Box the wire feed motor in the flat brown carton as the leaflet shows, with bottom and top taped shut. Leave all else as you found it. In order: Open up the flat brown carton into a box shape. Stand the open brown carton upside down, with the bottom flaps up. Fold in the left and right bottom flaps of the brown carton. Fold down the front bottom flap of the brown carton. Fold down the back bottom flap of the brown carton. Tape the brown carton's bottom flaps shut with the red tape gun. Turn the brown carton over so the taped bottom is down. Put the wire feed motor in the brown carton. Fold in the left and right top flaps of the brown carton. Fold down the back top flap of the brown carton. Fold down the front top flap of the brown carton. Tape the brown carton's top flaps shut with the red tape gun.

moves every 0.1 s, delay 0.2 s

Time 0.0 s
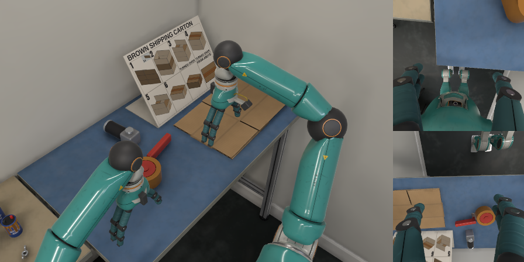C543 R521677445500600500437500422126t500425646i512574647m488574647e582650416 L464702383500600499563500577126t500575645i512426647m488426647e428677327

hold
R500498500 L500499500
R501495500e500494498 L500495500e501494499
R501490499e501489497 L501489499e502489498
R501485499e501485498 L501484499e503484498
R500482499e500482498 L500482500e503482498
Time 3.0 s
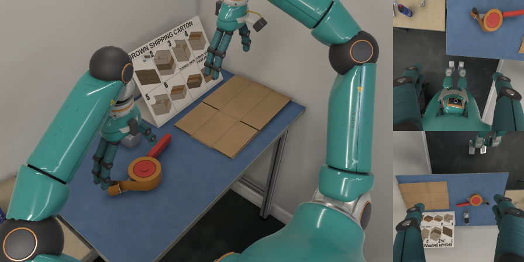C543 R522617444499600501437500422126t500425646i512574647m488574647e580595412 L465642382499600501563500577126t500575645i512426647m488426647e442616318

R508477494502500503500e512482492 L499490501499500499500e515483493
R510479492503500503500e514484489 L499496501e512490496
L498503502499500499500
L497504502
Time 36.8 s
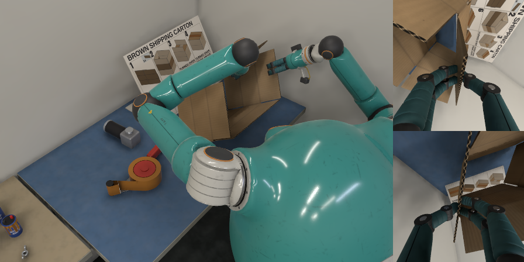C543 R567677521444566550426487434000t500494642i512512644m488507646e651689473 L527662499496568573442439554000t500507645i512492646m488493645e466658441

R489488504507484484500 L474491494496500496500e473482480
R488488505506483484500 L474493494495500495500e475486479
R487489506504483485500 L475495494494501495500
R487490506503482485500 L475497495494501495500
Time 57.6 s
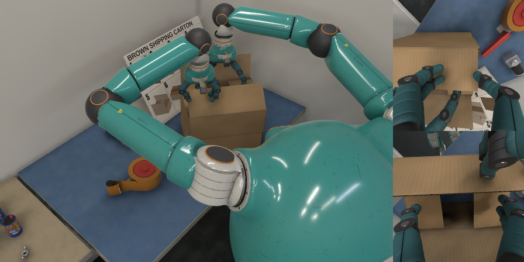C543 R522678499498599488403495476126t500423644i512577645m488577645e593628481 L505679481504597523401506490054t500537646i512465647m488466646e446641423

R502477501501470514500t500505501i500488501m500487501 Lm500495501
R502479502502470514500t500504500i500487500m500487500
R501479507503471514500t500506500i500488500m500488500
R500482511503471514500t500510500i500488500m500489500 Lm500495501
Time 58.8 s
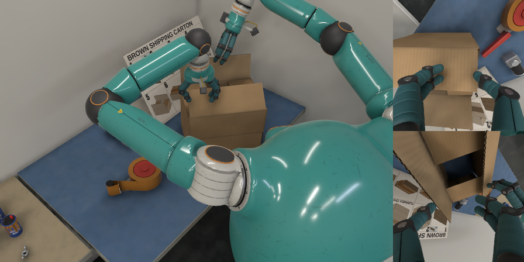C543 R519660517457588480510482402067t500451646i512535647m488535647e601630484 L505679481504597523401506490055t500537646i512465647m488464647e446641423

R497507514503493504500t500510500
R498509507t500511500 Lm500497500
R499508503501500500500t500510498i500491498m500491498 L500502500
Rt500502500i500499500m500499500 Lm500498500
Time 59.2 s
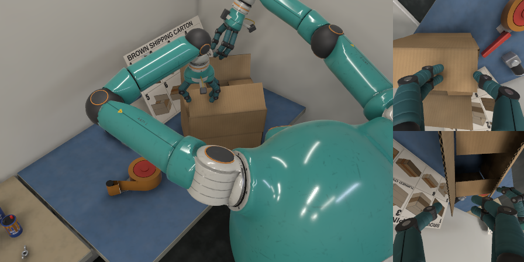C543 R518662523453586478524489403051t500463646i512531647m488531647e594631482 L505680481504597523401506490056t500537646i512465647m488462647e446641423

Rt500505499i500497499m500497499 Lm500499500
Rt500500501i500504501m500504501
hold
Lm500500501
R501501501i500501500
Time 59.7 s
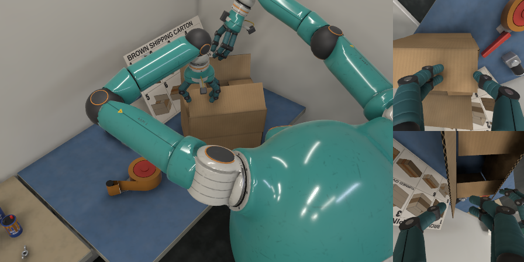C543 R518663523453586479523489403044t500468645i512530646m488530647e595631482 L505680481504597523401506490056t500537646i512465647m488463646e446641423

R500502501
Lm500501501
Lm500501500
R500500501
L499502501499499501500
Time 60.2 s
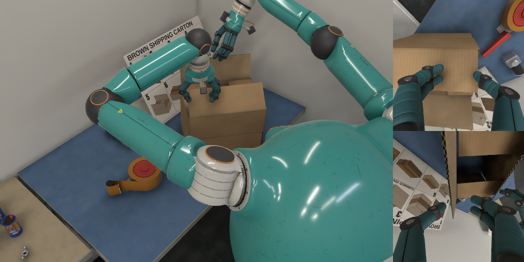C543 R518664523453586479523489403045t500468646i512530646m488530647e595631482 L505680481504597523401506490055t500537646i512465647m488463647e446641423

R500501500 Lm500501500
R499512502500499500500
R499525504500498500500
R500526500 L500502502m500502501
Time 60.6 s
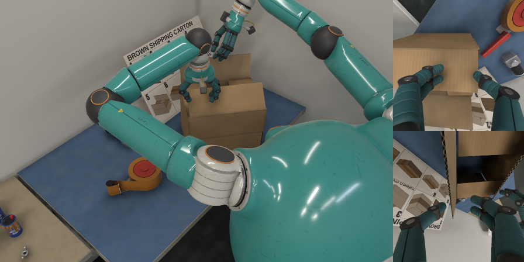C543 R518665523453586479524490403045t500468646i512530646m488530647e595632482 L505679481504597522401506490055t500537646i512465647m488463646e446641423

R501518493500499500500 L500502503
R503509487 L501501504500498500500
R503504483 L501501504
R503501481 L501502505t500499500
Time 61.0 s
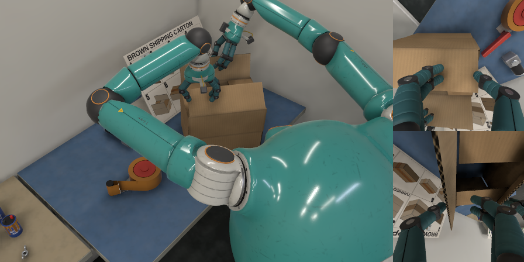C543 R518673521454586478525490404045t500468646i512530646m488530647e601638485 L505679481504597522401506489056t500538646i512465647m488464647e446641423

R503501481t500502500e519501504 L500504506499498501500
R503502481e516501503 L500505507499497501500m500501500
R503503482t500505499e514503503 L500506507500497502500t500497499
R502506482e513505503 L499509506500498502500t500498499m500499500
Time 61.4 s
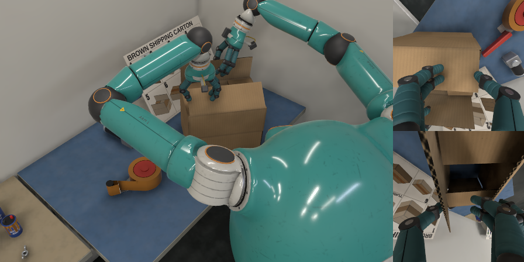C543 R520673513453586479525490404048t500465646i512530646m488530647e610639487 L506680483503598522401506487055t500538646i512465647m488466647e447641425

R503508483t500506499 L498510506500498502500t500499500
R503511483t500506499 L498511507500498502500m500498501
R503514484 L499513506t500501501
R503517486t500506500 L499512505500498500500t500501500m500498501
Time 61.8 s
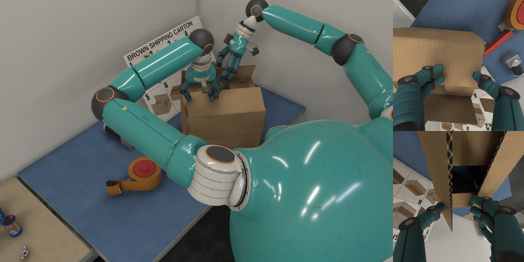C543 R521675506453586479525491404046t500467645i512530646m488530647e616642488 L505683485500598522401503485053t500536645i512465647m488466646e448642426

R503518488 L499510504500499499500
R502519491 L499508503
R502520494 L500506502500500499500
R502520495
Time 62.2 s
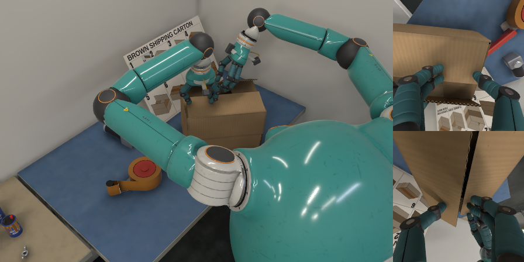C543 R522681500453585479526491404044t500469646i512530646m488530647e619645489 L505687487500598522401504484054t500536645i512465647m488464647e449644427

R501518497 Lt500501501
R501513498 Lm500500499
hold
Rt500502500
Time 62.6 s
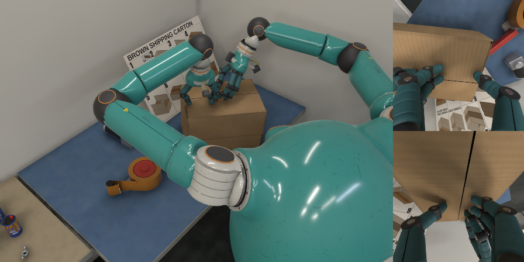C543 R522686498452585479526490404043t500470645i512531646m488530647e620649489 L505688487501598522401504484055t500537646i512464647m488464647e449645427

hold
Rt500501500 Lt500503500i500498500m500498500
L499492500t500506500i500495500m500495501
Rt500500499i500499501 L499482500500499500500t500507499m500495500
L496477500499492498500t500504500
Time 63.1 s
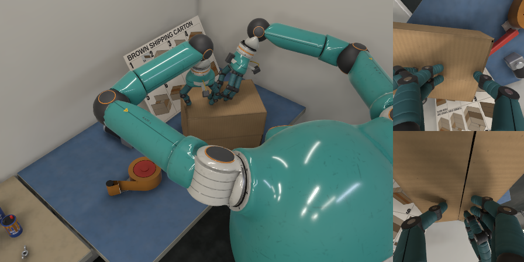C543 R522687498453585479526490404043t500470645i512531646m488530647e620649489 L505687487501598522401504484059t500539646i512463647m488463647e449644427

L492479499497482497500t500500499
R500506501499505501500t500499501i500499501 L486485497496474496500t500499500
R499506501498512504500e514503501 L480492497495470496500
R498507500498516506500 L477497496495468496500
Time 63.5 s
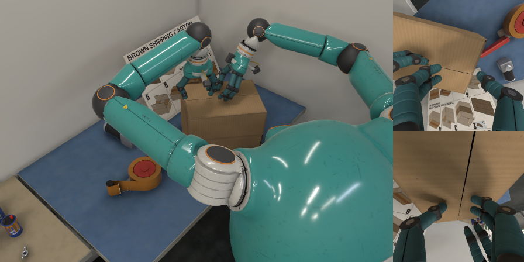C543 R522687498451585479523490403043t500470644i512530647m488530647e621649489 L501678486500598518408507461065t500542645i512460647m488459646e449640426

R497507500498517506500t500498501 L476498496495468497500
R497507499498517506500 L476498496496468498500e494493491
R497507499498516506500t500497501 L476498496496468498500e494489490
R497507498499516507500i500501500 L476499496496467499500e495486490
